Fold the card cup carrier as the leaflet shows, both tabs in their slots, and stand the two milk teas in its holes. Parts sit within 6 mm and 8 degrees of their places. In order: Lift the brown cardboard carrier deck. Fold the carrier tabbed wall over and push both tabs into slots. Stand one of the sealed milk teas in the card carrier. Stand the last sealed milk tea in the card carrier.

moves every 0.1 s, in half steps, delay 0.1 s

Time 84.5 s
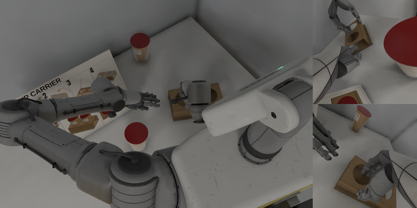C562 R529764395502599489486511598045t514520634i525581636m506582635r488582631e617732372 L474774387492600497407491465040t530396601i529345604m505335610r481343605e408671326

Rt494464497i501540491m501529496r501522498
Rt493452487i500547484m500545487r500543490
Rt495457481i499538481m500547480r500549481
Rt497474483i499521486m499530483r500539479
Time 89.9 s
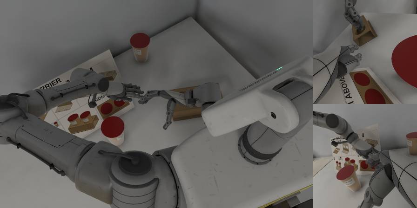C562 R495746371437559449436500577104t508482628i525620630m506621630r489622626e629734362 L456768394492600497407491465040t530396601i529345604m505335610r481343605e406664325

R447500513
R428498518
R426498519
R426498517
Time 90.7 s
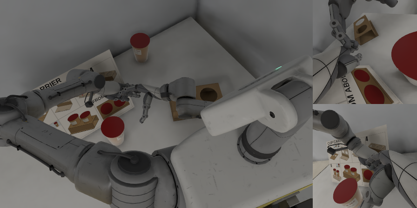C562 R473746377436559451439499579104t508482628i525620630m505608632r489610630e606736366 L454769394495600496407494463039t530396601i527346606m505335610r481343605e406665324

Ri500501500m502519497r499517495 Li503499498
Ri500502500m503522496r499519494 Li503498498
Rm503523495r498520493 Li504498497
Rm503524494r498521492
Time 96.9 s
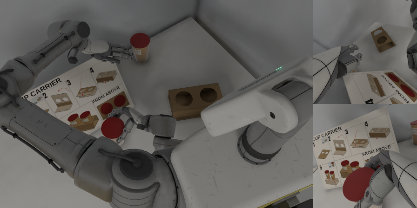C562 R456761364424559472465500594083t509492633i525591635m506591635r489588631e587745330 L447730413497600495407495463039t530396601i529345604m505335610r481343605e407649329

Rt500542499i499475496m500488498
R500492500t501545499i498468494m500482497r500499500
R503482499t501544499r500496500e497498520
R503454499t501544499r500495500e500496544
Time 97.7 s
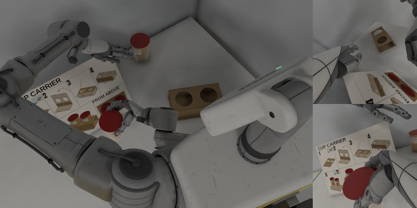C562 R458745365424559473467500594078t510496634i525591635m507589635r489585631e587744338 L447730414497600495407495463039t530396601i529345604m505335610r481343605e407649329

R589466537500510500500t500546499e560506510
R603490544500512500500t500546499e585502523
R607496545499514502500t500546499e596494535
R606496547499514502500t500546499e594492522
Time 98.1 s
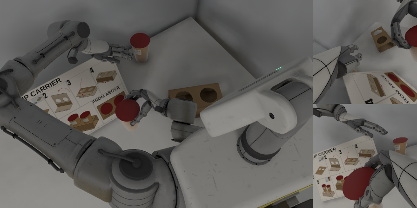C562 R476739373422559479474500597078t510496634i525590635m507589635r489585631e599745341 L447730413497600495407495463039t530396601i529345604m505335610r481343605e407649329

R606498547500514500500t500546499e590492503
R607498545500514500500t499546499e589490495
R605498545500514500500t499546499e587486492
R607498545500516500500t499546499e588480490
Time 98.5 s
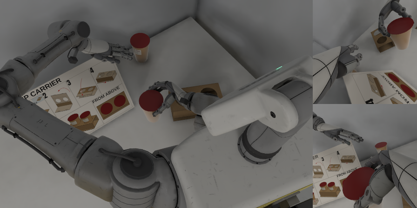C562 R497739383420558487484500599078t510496634i524590635m507589635r489585631e619743342 L447730414497600495407495463039t530396601i529345604m505335610r481343605e407649329

R607498545500516500500t499546499e587476488
R607498545500514500500t499546499e586474485
R605498545500514500500t499546499e584470484
R605498545500516500500t499546499e582466484
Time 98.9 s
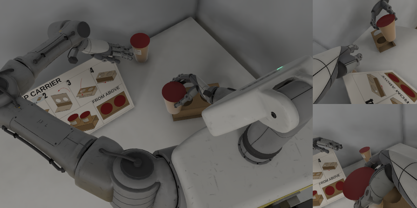C562 R519739393419558495494501600078t510496634i524590635m507589635r489585631e637738339 L447730414497600495407495463039t530396601i529345604m505335610r481343605e407649329

R605498545502516501500t498546499e578462482
R605498545500514500500t498546499
R605498545500514500500t498546499
R599504543501514498500t498546499
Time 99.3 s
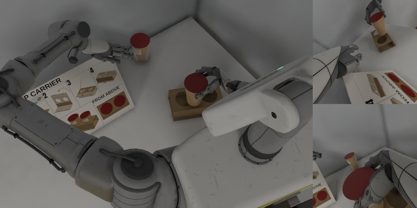C562 R541739403419558503505501600078t510495634i524590635m507589635r489584631e654730335 L447730414497600495407495463039t530396601i529345604m505335610r481343605e407649329

R593516538501514498500t498546499e548466472
R569518528500512500500t498546499e531476477
R534508512t497546499
Rt497546499
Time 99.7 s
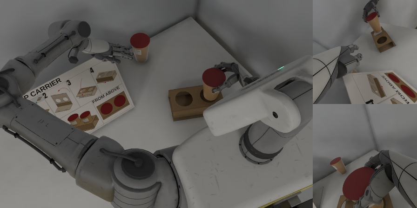C562 R557742410419558510512501599078t510495634i524590636m507589635r489584631e665723329 L448729414497600495407495463039t530396601i529345604m505335610r481343605e407649329

R499496497t497545499
Rt497545499
Rt497545499
Rt497545499
R498496495t497545499
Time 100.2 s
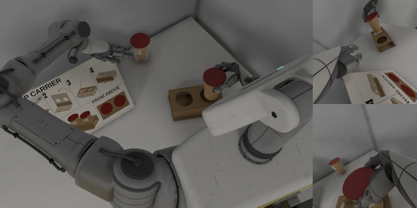C562 R558742411420559511513500599078t510495634i524590636m507589635r489584631e666723328 L447730414497600495407495463039t530396601i529345604m505335610r481343605e407649329

Rt496545499
Rt496545499
Rt496545499
Rt496545499
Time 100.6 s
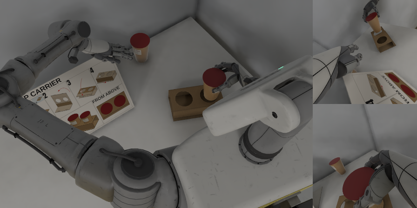C562 R557742411420559511513500599078t510495634i524590636m507589635r489584631e665723328 L447730414497600495407495463039t530396601i529345604m505335610r481343605e407649329

Rt496545499
R504498499502500505500t496545499r500496500
R508504501505500510500t495545499
R508528501503500510500t495545499
R505554498t495545499
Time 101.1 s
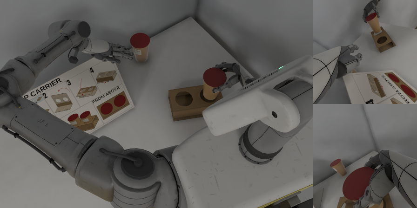C562 R558743411417555512513499599078t510495634i524590636m507589635r489584631e665724325 L447730414497600495407495463039t530396601i529345604m505335610r481343605e407649329

R501564496t495545499r500495500
R501564496t495545499
R501552498t495545499
R501538498t495545499e483512494
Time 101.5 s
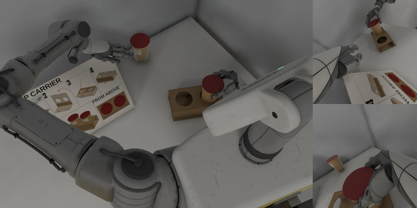C562 R558757411417554512513499599078t510495634i524590636m507589635r489584632e660728319 L447730414497600495407495463039t530396601i529345604m505335610r481343605e407649329

R501518496t494545499e493506502
R501504496t494545499r501495499e499502504
Rt494544498i499471494e500500506
Rt494544498
R503500499t494536500i499476496m499487497r500496500
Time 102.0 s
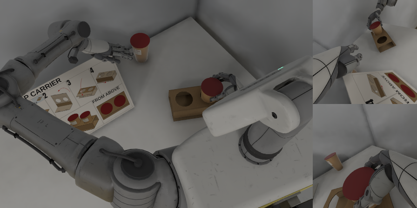C562 R558761411417554512513499599078t510495634i526590635m507589635r490584632e657729317 L447730414497600495407495463039t530396601i529345604m505335610r481343605e407649329

Rt497513502i499491500m499495500r500499500
Rt500500501i499500500m500501500r499500500
Ri499501500r500501500
Rt500501501i499501500m500501500r500501500
Rt500502501r500501500
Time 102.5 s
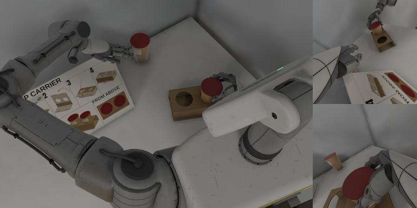C562 R558761411417554512513499599085t509491633i525593636m507591635r489586632e657729317 L447730413497600495407495463039t530396601i529345604m505335610r481343605e407649329

Rt500501500i500501500m500502500r500503500
Rt500498499i500507500m500507500r500508500
Rt499493496i500515499m499516499r500514500
Rt499488494i500515500m499518500r500517499
Rt499494496i500509500m500513500r500515499
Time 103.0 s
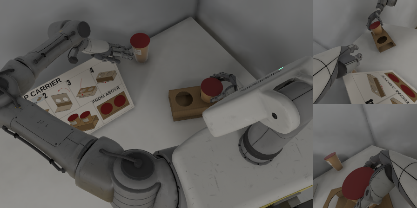C562 R558761411417554512513499599095t509488632i525601636m507599636r489594632e657729317 L447730414497600495407495463039t530396601i529345604m505335610r481343605e407649329

Rt500499499i500504500m500506500r500511500
Rt500503502r499507500
Rt500503502
Rt500503502
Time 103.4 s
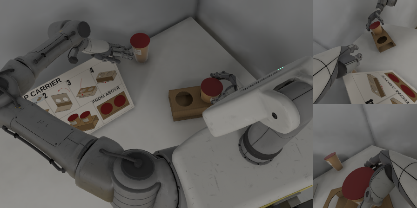C562 R558761411417554512513499599104t508483629i525610636m507612635r489611631e657729317 L447730414497600495407495463039t530396601i529345604m505335610r481343605e407649329

Rt500503502r500501500
Rt500503502
Rt500503502
R503496497t500503501
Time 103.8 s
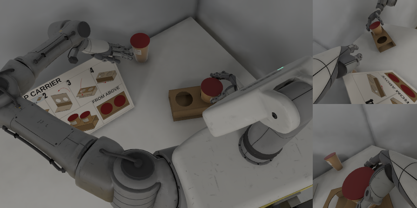C562 R558761411417554512513499599104t508486632i525610636m506612635r488613631e657729317 L447730414497600495407495463039t530396601i529345604m505335610r481343605e407649329

R523482495t500503501
R548464491
R567446489
R576436488
